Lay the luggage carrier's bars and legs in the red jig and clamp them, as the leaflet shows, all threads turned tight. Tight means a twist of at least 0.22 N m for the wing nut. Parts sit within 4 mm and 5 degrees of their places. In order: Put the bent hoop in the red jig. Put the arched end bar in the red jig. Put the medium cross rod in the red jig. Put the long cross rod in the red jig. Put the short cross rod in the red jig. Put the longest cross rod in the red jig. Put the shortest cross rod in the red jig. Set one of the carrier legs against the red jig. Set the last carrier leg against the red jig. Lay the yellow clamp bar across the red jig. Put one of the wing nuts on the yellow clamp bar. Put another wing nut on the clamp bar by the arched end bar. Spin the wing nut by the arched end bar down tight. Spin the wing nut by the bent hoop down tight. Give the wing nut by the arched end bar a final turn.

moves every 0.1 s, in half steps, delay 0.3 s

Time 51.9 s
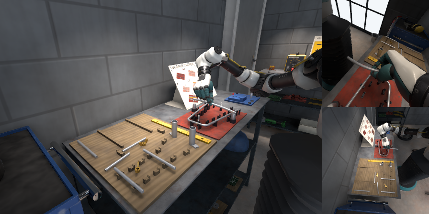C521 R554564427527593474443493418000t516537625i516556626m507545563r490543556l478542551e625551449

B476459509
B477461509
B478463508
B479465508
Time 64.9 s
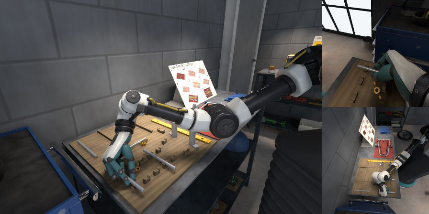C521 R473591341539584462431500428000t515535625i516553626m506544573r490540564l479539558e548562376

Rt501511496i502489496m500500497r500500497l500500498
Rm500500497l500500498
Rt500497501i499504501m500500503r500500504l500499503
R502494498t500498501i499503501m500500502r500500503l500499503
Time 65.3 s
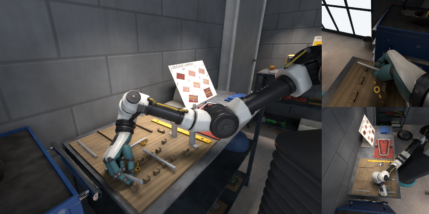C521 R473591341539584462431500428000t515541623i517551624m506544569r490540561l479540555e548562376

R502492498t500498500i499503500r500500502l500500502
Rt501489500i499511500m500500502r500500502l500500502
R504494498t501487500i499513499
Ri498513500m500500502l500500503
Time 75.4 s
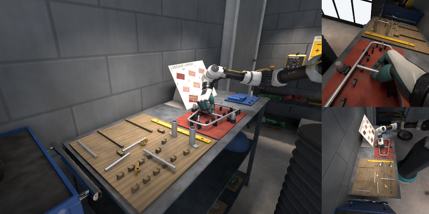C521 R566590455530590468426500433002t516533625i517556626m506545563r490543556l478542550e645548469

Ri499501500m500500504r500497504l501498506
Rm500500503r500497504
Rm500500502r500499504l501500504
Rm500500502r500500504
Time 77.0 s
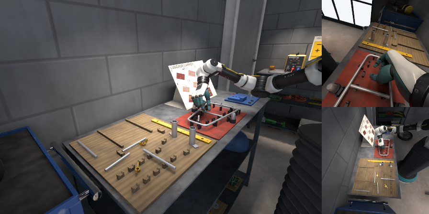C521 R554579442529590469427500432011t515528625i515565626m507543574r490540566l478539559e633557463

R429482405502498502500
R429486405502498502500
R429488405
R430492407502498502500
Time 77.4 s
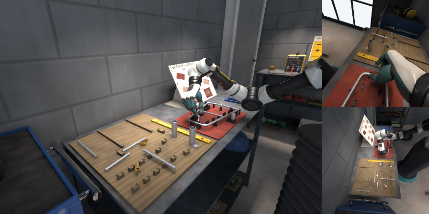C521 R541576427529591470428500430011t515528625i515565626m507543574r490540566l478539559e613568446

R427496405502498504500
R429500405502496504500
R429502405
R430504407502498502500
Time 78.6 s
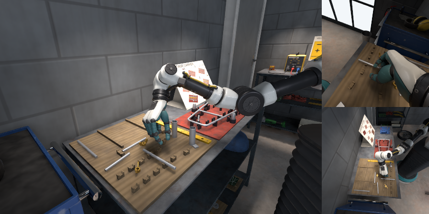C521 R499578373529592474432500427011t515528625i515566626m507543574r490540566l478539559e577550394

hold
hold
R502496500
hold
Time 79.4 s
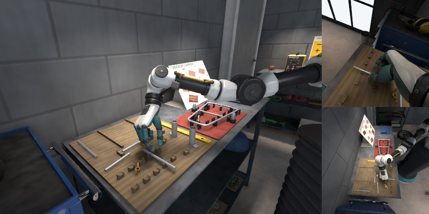C521 R492579366528593475432500426011t515528625i515566626m507543574r490540566l478539559e573538389

R506538494
R506530494
R508522496
R506510498
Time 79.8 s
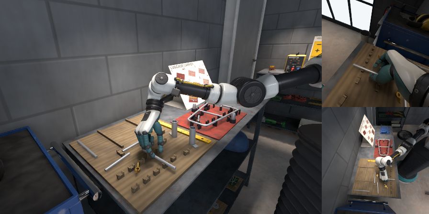C521 R493585366527593474431500427011t515528625i515566626m507543574r490540566l478539559e573541389

hold
hold
Rt500507500i501494500
hold
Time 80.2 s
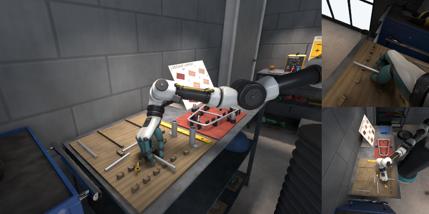C521 R493590365527593474431500427011t515528625i515566626m507543574r490540566l478539559e574543389

Ri501494500
Rt500506500i501494500
Rt500505500i500494500
Ri500494500
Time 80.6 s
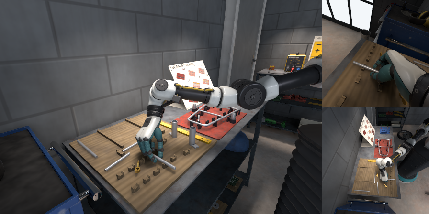C521 R493590365527593474431500427003t515534625i516561626m507543574r490540566l478539559e574543389

Rt500505498i500495498
Rt501510496i502490496m500500498r500500498l501501498
Rt502515494i503485493m500500497r500500497
Rl501500497
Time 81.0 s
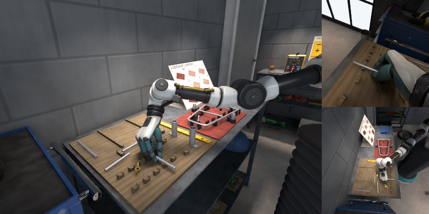C521 R493590365527593474431500427000t515536625i516558627m507543574r490540566l478539559e574543389

Rt501516494i502485494m500500497r500500497l500500498
Rt501515495m500500497r500500497l500500498
Rm500500497l500500498
Rt502515495m500500497r500500497l501501498
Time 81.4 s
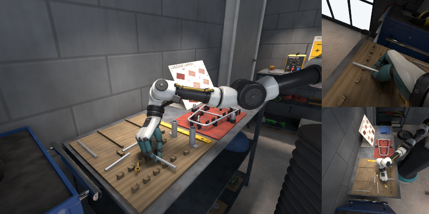C521 R493590365527593474431500427000t515537624i516556625m507543571r490540563l479539557e574543389

hold
Rm500500497r500500497l500501498
hold
Rm500500497r499501498l500500498
R508494498
Rm500501498l500501498
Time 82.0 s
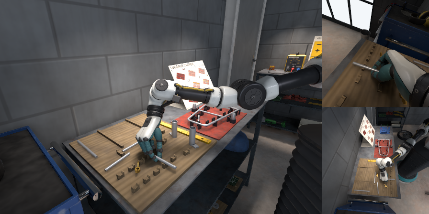C521 R493590365527593474431500427000t515537624i516557625m507544567r491540559l479541554e574543389

Rr500501499
hold
hold
R504482498r500502499
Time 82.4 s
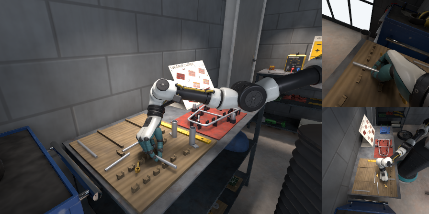C521 R494590365527593474431500427000t515537624i516557625m507544564r490541557l478541551e575544389

R504468498
R504454498
R504452498
R504462498
hold
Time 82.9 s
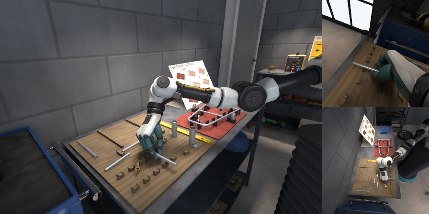C521 R494587365527593474431500427000t515537624i516557625m507545563r490543556l478542551e575544389

hold
hold
hold
B499499500
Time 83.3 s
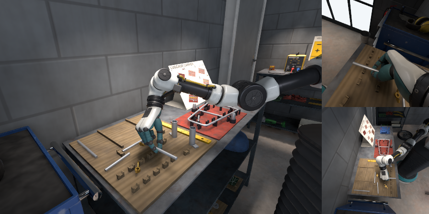C521 R494581365527593474431500427000t515537624i516557625m507545563r490543556l478542551e574544389

B496494500
B489486500
B481476500
B475469500
B474467500
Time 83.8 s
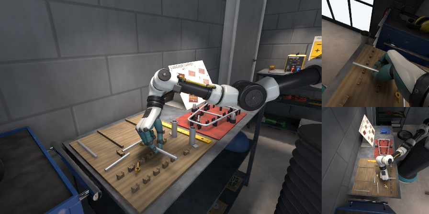C521 R494581365527593474431500427000t515537624i516557625m507545563r490543556l478542551e575544389

R504496502 B475469500
B480475500
B487484500
hold
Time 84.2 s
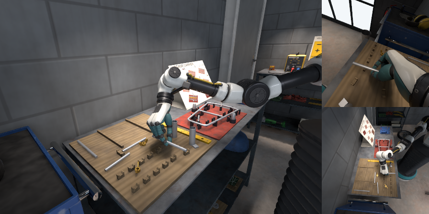C521 R502581375527593474431500427000t515537624i516557625m507545563r490543556l478542551e585544400

hold
hold
hold
hold
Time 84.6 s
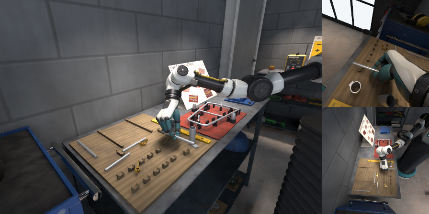C521 R511581384527593474431500427000t515537624i516557625m507545563r490543556l478542551e591543407

hold
hold
hold
hold
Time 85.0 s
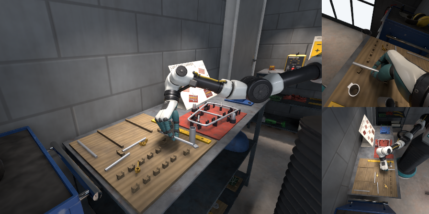C521 R510581383527593474431500427000t515537624i516557625m507545563r490543556l478542551e591543407

hold
hold
R504452508
R507416522
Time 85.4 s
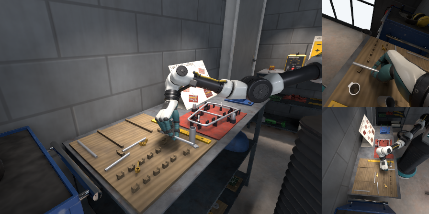C521 R510581383527593474431500427000t515537624i516557625m507545563r490543556l478542551e591543407

R511414558
R520454591
R522484617
R524492621
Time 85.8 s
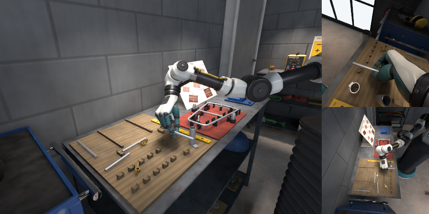C521 R510574385527593474431500427000t515537624i516557625m507545563r490543556l478542551e590542408

R532498617
R545500610
R559504603
R569506599
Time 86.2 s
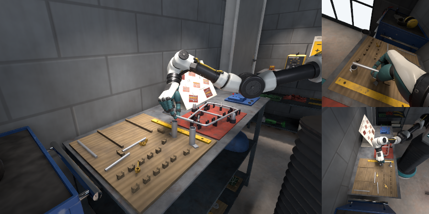C521 R513568406527593474431500427000t515537624i516557625m507545563r490543556l478542551e591542420

R578510592
R586512586
R592514580
R596514574
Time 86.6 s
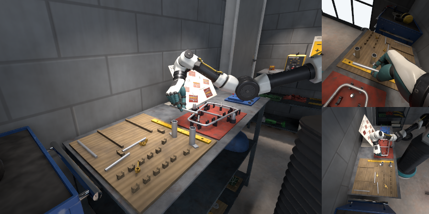C521 R523570427527593474431500427000t515537624i516557625m507545563r490543556l478542551e597550434

R599516569
R601516567
R603516567
R603516567t503515495
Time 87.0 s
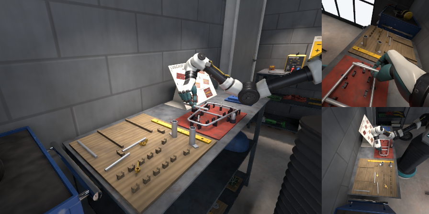C521 R540573443526593475431500427000t515537624i516557625m507545563r490543556l478542551e611561451

R601516567
R593514562
R562508541
R529502517
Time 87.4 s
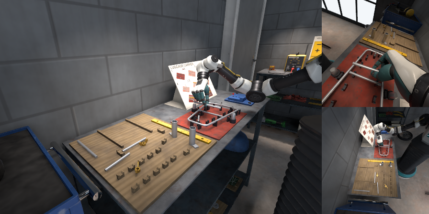C521 R560577457527593475431500427000t515537624i516557625m507545563r490543556l478542551e633563470

hold
R500496498
hold
hold
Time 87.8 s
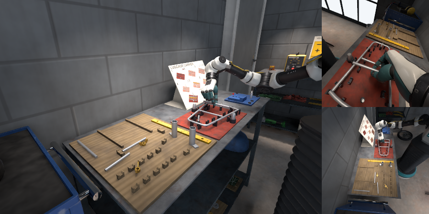C521 R573579466527593474431500427000t515537624i516557625m507545563r490543556l478542551e650556482

hold
hold
hold
R500498498
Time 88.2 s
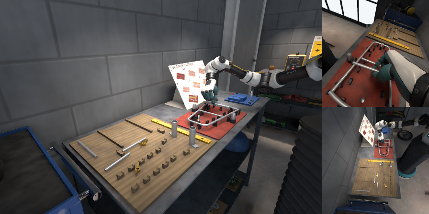C521 R573579466527593474431500427000t515537624i516557625m507545563r490543556l478542551e650556483

hold
hold
hold
R502508498
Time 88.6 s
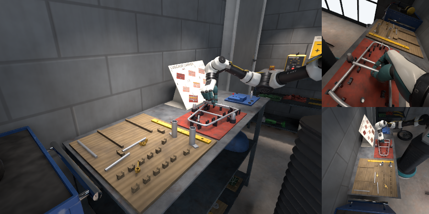C521 R573580466527593474431500427000t515537624i516557625m507545563r490543556l478542551e650556482

R500524498502504500500
R500534498502506500500
R502532498
R502524498500504502500
R502518498
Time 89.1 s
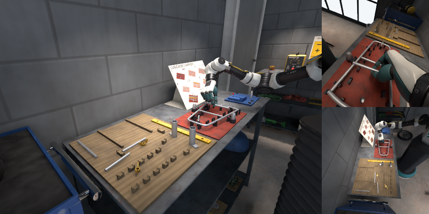C521 R573581466527593474431500427000t515537624i516557625m507545563r490543556l478542551e650557482

R502514498
R502512498t502511496i502489496
R502506498t501504499i501496499
Rt500499500i500501500
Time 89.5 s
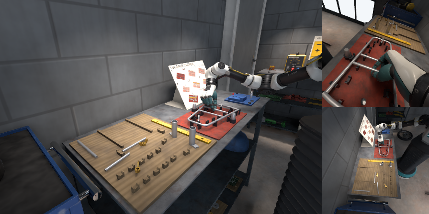C521 R572588466526593474429500430000t515537624i516557625m507545563r490543556l478542551e652559481

Rt500497500i500503500
R502498498t500495500i499505500
Rt500495500i499506500m500500502r500498504l500499504
Ri499504500m500499507r500499503l500499503
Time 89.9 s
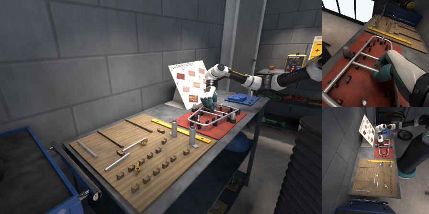C521 R572590466526593474429500430000t515536625i516557626m507545563r490543556l478542551e652559481

Rm500499505r500498507l501498506
Rm500497505r500499504l500499503
Rm499499504r500500504
Rr500500502l500500502
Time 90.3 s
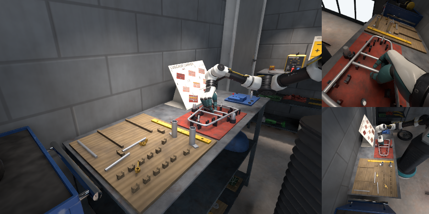C521 R572590466526593474429500430008t515531625i515563626m507544565r490542559l478541553e652560481

Rr500500502
Ri500499500m500501502r500500502
Rr500500502l500500502
R500488498m500501502r500499501
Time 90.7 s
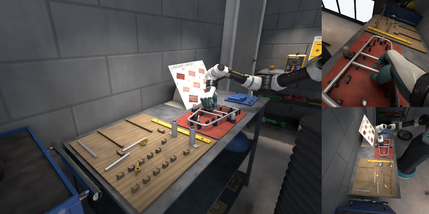C521 R572590466526593474429500430008t515530625i515564626m506542572r490541564l478540557e652560481

R500472500r500499501
R498454502
R498444502
R498450500
hold
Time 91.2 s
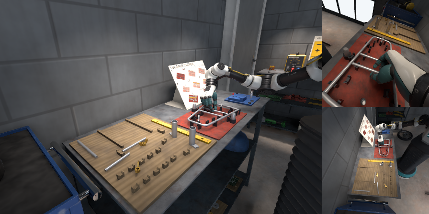C521 R572587466526593474429500430008t515530625i515563626m506543574r490540566l478540559e652559481

hold
R502496498
hold
hold
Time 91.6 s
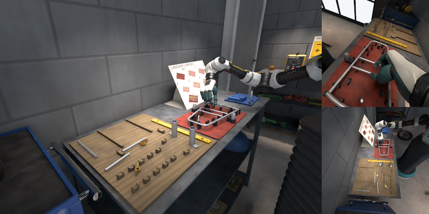C521 R571580467526593474429500430008t515530625i515563626m506544574r490540566l478540559e650556483

B503506500
B509516500
B515529500
B521539500
B526548500
B529554500
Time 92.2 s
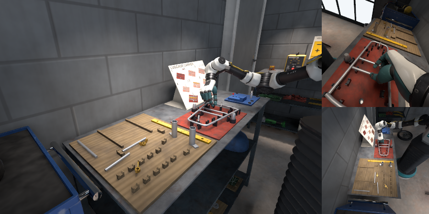C521 R571580465525593473428499430008t515530625i515563626m506544574r490540566l478540559e648556480

B531558501
B532559501
B531557500
B527552500
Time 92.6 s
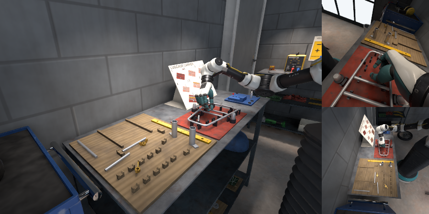C521 R561580449525593474429500430008t515530625i515563626m506544574r490540566l478540559e638556462

B524546500
B520536500
B514526500
B507514500
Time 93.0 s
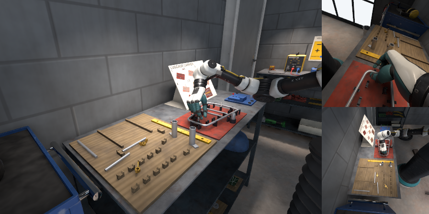C521 R546580426526593474429500430008t515530625i515563626m506544574r490540566l478540559e624556439

hold
R506496502500500500500
hold
hold
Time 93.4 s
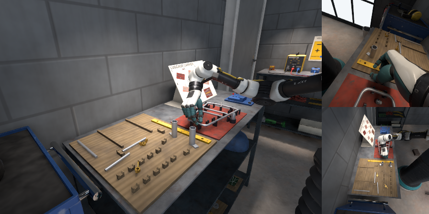C521 R538580412526593474429500430008t515530625i515563626m506544574r490540566l478540559e617555428

hold
hold
hold
hold
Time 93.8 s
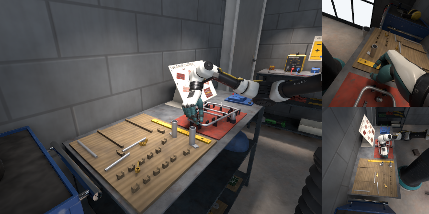C521 R539580413526593474429500430008t515530625i515563626m506544574r490540566l478540559e617556428

Ri500501500
Rt500495501i499508501
R502496496t500482502i499522502
Rt500467501i499532501
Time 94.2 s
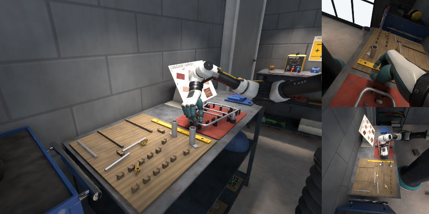C521 R538580412526593474429500430008t515530625i515563626m506544574r490540566l478540559e617556428

Rt500464498i500533498
Rt500473496i501523496
hold
hold
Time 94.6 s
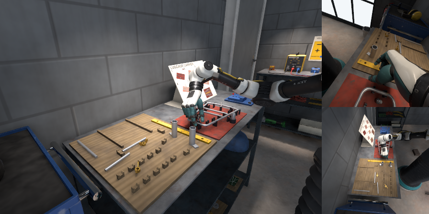C521 R538580412526593474429500430034t515514627i514583628m506544574r490540566l478540559e617556428

hold
R486462495502508502500t500511501i500494501
R468432494504516502500t500516501i500489502
R443434489506526504500t500515499i500485499
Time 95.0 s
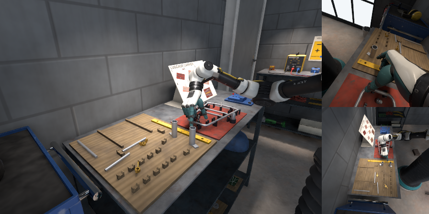C521 R538580412526593474429500430071t515488623i515605624m506544574r490540566l478540559e617556428

R429468483508534504500t500511494i500486494
R419490482510538504500t501511487i500488488
R419496484510540504500t501511484i501488484
R419496484510540504500t501510487i501490488
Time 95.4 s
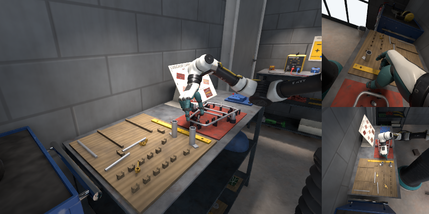C521 R532571412522594474422501437052t515502624i515595625m506544574r490540566l478540559e611555427

R419498484510540506500t501512494i501490494
R421498482512540505500t501510498i501490499
R425500480512542503500i500498500
R429502479512542501500t500501499i501498499m500500499r500500499l501500499
